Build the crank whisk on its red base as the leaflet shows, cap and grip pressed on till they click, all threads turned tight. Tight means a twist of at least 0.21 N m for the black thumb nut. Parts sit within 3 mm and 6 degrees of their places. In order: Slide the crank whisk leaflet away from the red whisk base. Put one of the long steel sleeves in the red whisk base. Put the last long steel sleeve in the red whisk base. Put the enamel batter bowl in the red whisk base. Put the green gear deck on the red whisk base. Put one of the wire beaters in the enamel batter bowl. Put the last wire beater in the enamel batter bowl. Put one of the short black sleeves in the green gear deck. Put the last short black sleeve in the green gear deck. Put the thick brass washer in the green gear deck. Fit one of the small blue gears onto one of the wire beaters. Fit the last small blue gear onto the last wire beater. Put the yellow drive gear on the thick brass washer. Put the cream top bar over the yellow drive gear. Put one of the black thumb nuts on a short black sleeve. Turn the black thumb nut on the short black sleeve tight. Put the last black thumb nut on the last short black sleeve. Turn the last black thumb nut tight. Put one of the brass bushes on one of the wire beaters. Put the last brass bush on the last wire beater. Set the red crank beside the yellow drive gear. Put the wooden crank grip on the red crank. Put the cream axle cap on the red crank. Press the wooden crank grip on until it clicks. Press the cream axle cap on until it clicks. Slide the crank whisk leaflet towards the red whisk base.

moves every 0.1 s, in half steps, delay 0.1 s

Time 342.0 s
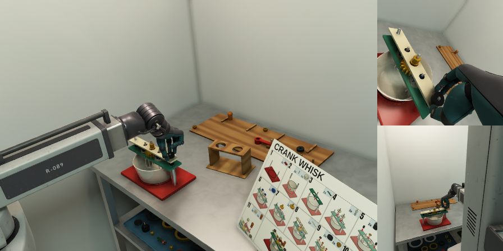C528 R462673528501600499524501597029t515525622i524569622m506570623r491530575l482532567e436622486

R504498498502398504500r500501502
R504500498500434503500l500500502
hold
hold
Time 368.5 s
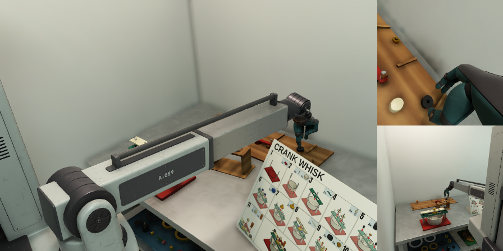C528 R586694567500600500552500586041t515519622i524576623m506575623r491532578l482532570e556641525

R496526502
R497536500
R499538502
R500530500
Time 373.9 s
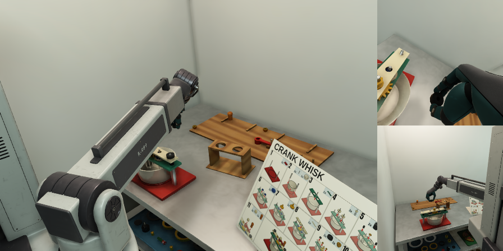C528 R463664567500600500450500586022t515527622i523563623m507565623r492529564l483531556e472615522

R398494499499476502500
R399496500500474503500
R406496501500476503500
R418496500500480503500
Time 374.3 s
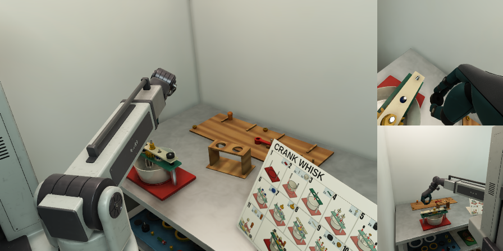C528 R441662567501600500435501576022t515527622i523563623m507565623r492529564l483531556e456614524

R438498501500484503500
R459498500500490500500
R480498499500494500500
hold
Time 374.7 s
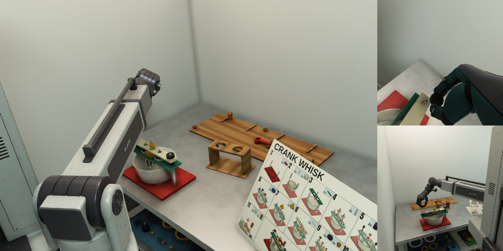C528 R426662567501600500426501567022t515527622i523563623m507565623r492529564l483531556e446613526

R503500500500500503500
hold
hold
hold
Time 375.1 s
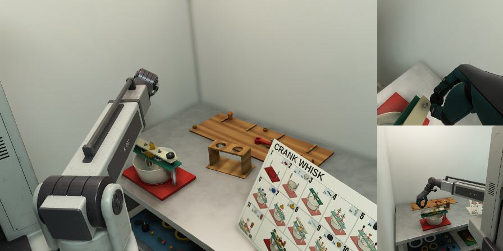C528 R425662567500600500425500566022t515527622i523563623m507565623r492529564l483531556e445614527

hold
R504498501
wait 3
R504502498
R504506498
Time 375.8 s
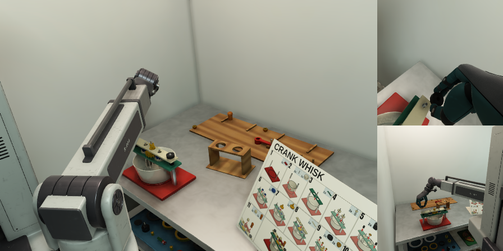C528 R425662567500600500425500566022t515527622i523563623m507565623r492529564l483531556e445614527

R504510495
R504510495
R503510497
R503510497
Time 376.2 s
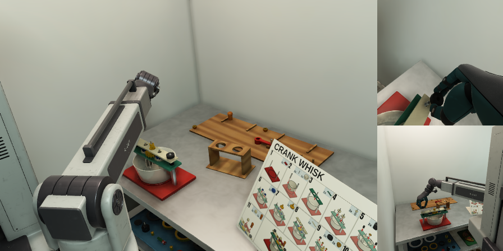C528 R426664567500600500425500567022t515527622i523563623m507565623r492529564l483531556e446615526

R504510495
R504510495
R503510497
R503510497
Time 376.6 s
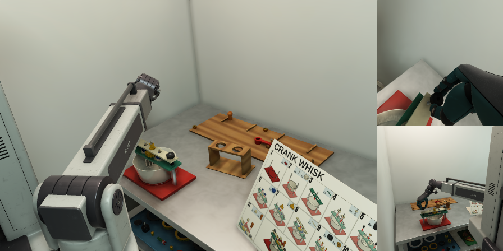C528 R426666566500600500425500566022t515527622i523563623m507565623r492529564l483531556e446617525

R503510497
R504508498
R503508500
R503508500
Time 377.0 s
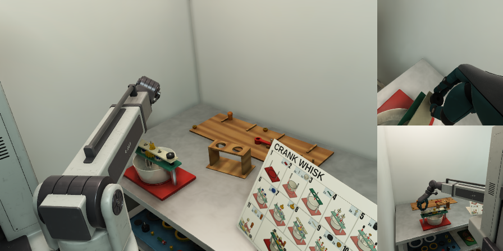C528 R426668566500600500425500566022t515527622i523563623m507565623r492529564l483531556e446619525

Rt503514496i499493498m499493497
R503502500
R503502500
R503504500
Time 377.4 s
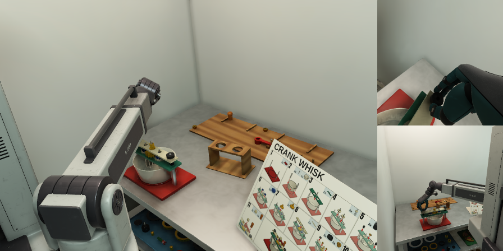C528 R426670566500600500425500567021t516527622i524563623m506564622r492529564l483531556e446620525

R503506500t501514496m500495498
R503506500
R503504500
R501506498
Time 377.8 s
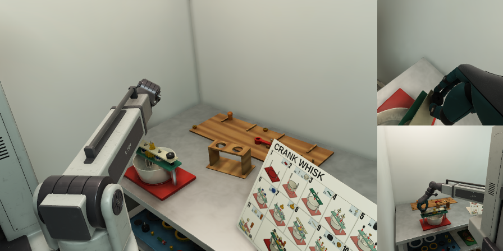C528 R426671566500600500425500567022t516527622i524563623m506564622r492529564l483531556e446621525

R501506498t500513496
R503506500
hold
R503498500
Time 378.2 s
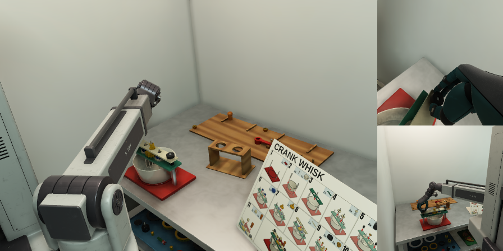C528 R425672566500600500425500567021t516527622i524563623m506564622r492529564l483531556e445622525

hold
hold
Rt499513497
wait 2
R503502500500546500500t499514496
R503502500500592500500t499515495m500494498
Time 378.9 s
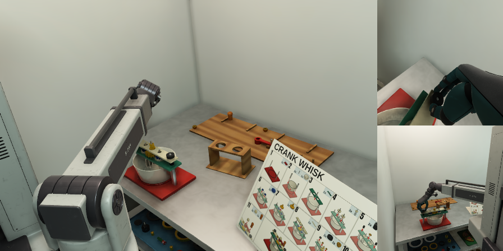C528 R425671566500600500425500567022t516527622i524563623m506564622r492529564l483531556e445622525

R503500500500610500500
R504502501501610498500t502514496
R504502501501612498500m500492498
R504500501501612498500
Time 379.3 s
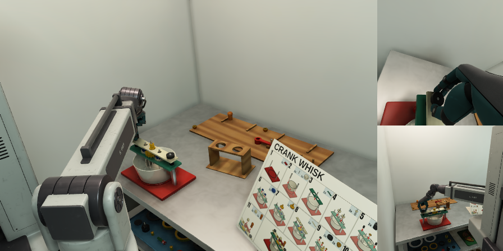C528 R425672566500600499488501599021t513528622i524563623m506565622r492529564l483531556e432622514

R504500501501612498500
R504502501501612498500
R504500501501612498500
R504500501500612497500
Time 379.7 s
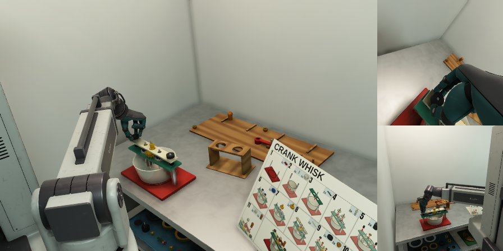C528 R426672566499600500564501577021t514528622i524563623m506565623r492529564l483531556e415622518

R504500501500612497500
R504500501498612499500
R506500499498612499500t504515495
R503500500498606499500
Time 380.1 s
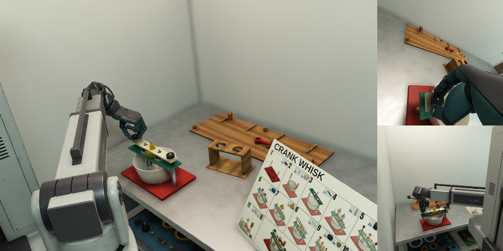C528 R426672566499600501600501506021t513527622i524563623m506565623r492529564l483531556e404621536

R503500500498568499500
hold
hold
hold
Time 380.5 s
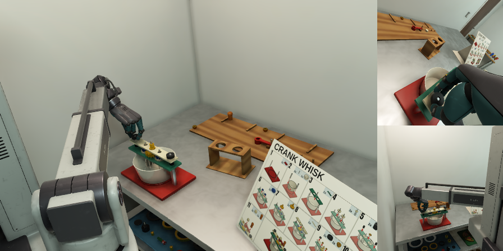C528 R426672566501600500590500457021t514528622i524563623m506565623r492529564l483531556e404622549

R504500501499502502500t502507498i500496499m500496498r500500499
R504500501500496500500t499500500i500499500m500501500r500500501l499500500
R502500501502458501500t500499500i500501500r499500500l499500500
R502500501502416501500m500501500r500500499l501500500
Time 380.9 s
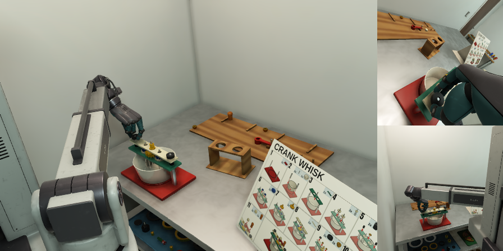C528 R426672566500600500591500458022t513527622i524563623m506566623r492529564l483531556e404622549

R501500498500396500500t500499500i500502500m500501500r500500499l501500500
R501498498500392500500i500502500m500501500
R501498498500392500500t499498500i500503500m500503500
R503500497503392500500i500502500m500502500
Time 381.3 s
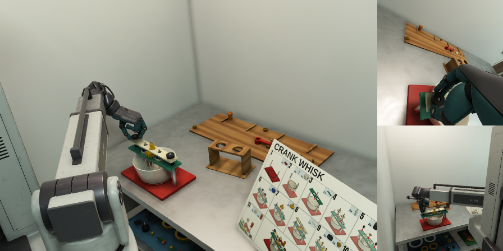C528 R426672566499600499597501525026t514525622i524565623m506568623r492529564l483531556e406622531

R503500497503392500500
R503498497502392501500
R501498498502392501500t500501500i500501500r500500503l500500502
R501498498502392501500t501502500i500502500l500500508
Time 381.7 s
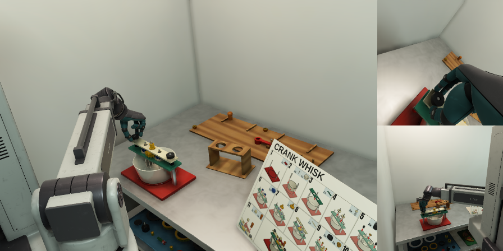C528 R426672566500600498550501586030t514524622i524567623m506570623r492529564l483531556e418622516

R504498498502392501500r499502509l500499509
R504498498502392504500t501501500l500501509
R504498498502390504500i500501500r499501504l500501504
R503498500500390503500r500501503l500501502
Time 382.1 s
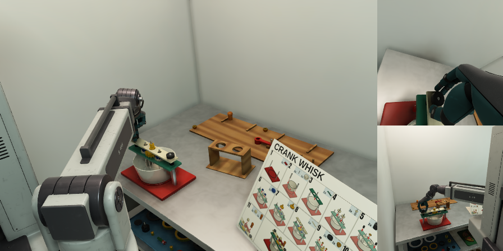C528 R425672566501600499474501597029t514525622i524569623m506570623r492530572l483530564e435622515

R503498500500390503500r500501503l500501502
R506498499500398503500
R506498499500436503500r500501502l500501504
R503498500499476502500
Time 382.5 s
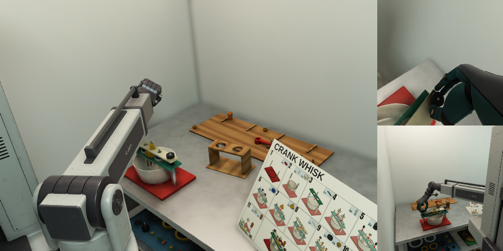C528 R425672566501600500414501550030t515525622i524570623m506570623r492531576l482532567e447622530

Rr500500501
R503498500l500500502
Rt500502500m500498500
R503498500500502503500t500505500i500496500m500494500
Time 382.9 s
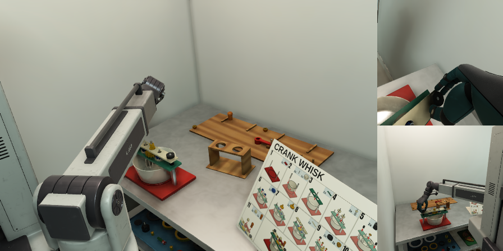C528 R426672566501600500409501541030t515525622i524570623m506570623r492532578l482532570e448622533

R503498500500504503500t500505500
R503498500499506502500t500501500m500494500
R503500500500512500500i500496500m500500499
R503500500500546500500t500500499i500496500
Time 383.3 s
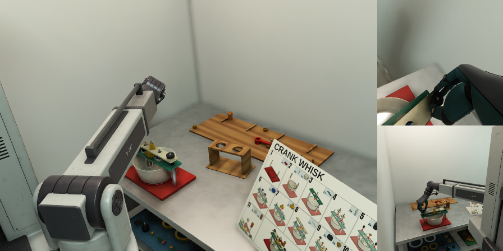C528 R426672566499600500410500543024t515527623i524566623m506566624r492532578l482532570e449622532

R503500500500584500500t500503499i500501500m500497499
R501500498500602500500t501510498i499498500m500493499r500499498l501500499
R503500500501606498500t502516496i499496499m500491498r500499496l501499497
R502500501501606498500t504518495i499493498m500491497l502499496
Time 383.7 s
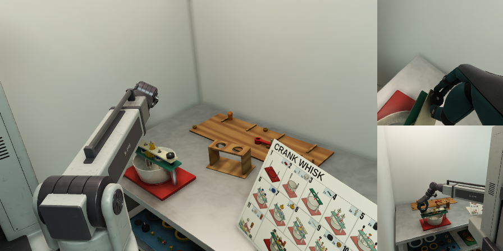C528 R426672566499600499443501582024t513526622i524565623m506565623r492531578l482532570e442622521

R502498501503608500500m499491496r500499496l502499496
R502498501503608500500i499493498m499490496r500499496l502500496
R502498501501606498500r500499496l501499496
R502498501501606498500i499494499m500491497r500499496l501499496
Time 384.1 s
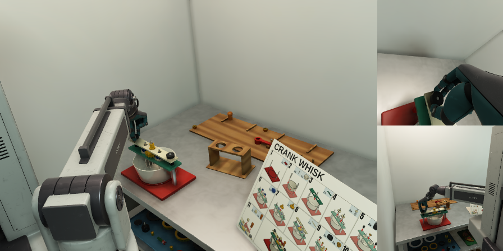C528 R426672566499600500517501598021t513527622i524564622m506563623r492530574l483531565e426622513

R503498503501608498500t504517495r500499496l501499496
R503498503501608498500r500499496
R503498503500608497500t505518495r500499496
R503498503498608499500r500499496l500501499
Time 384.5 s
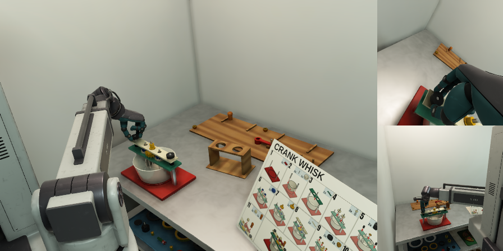C528 R426672566499600501581500558021t513527622i524564623m506563623r492529570l484530560e411622521

R503498503498606499500
R505498504498606499500m500490496r500500496l500501499
R505498504498600499500
R505498504498564499500t506517494l500501499
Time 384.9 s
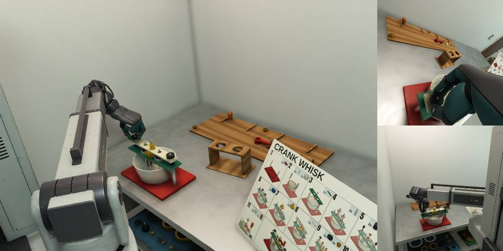C528 R426672566500600501599500484021t513528622i524564623m506564623r492528567l483530558e403622541

hold
Rr499500497
hold
R503500500
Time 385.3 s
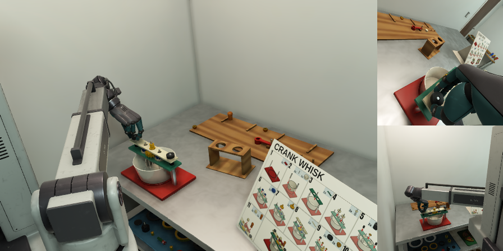C528 R426672566501600500590499457021t513528622i524564623m506564623r492528565l483531557e404622549

hold
hold
hold
R503500500
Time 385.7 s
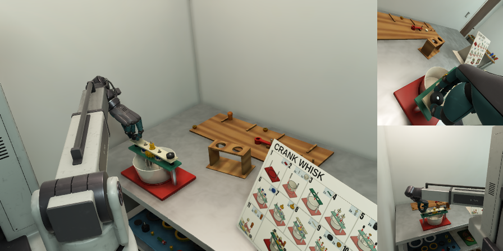C528 R426672566501600500590499457021t515528622i524564623m507564623r492528564l483531557e404622549

hold
hold
hold
Rt504516495m499490496
R505498504500502500500t502508498i499497499m500495498r500500499
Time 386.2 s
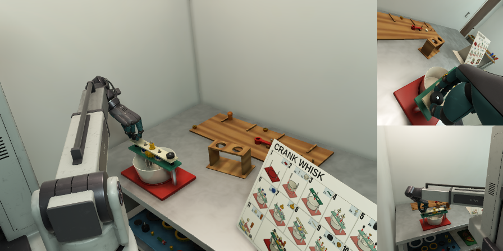C528 R426672565501600500590499457021t515528622i524565623m507564623r492528564l483531557e404622549

R506496505500496500500t499500500i500501500m500501500r500500499l501500500
R506498505500458500500t500499500r500500499l500500499
R505498504500418500500m500501500r499500500l500500501
R502498501500396500500t501500500i500501500r499500500l500500501
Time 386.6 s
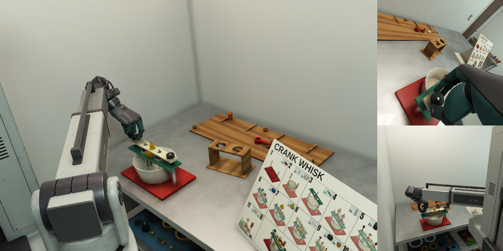C528 R426672566501600500595499468025t514526622i524566623m506566624r492528564l483531556e404622546

R501498498502392501500t501499500i500502500m500500499r500500501l500500501
R503500497502392501500t500497499i500504500m500502499r501500500
R503500497500392500500i500503500
R500500497500392500500r500500499
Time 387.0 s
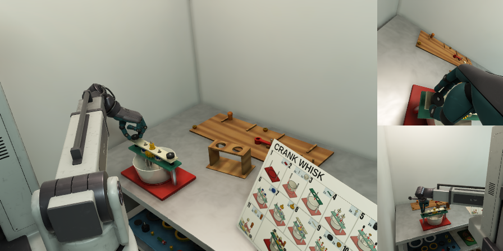C528 R426672566500600500590500544028t516524622i524568623m506567623r492528565l482531557e408622526

R501498498502394501500t500501500m500503500r500500503l501500504
R503498497503392503500m500502500r500499505l500500505
R503500497503392503500r499502509l500500507
R504500498500394503500t500501500r499501506l500501509
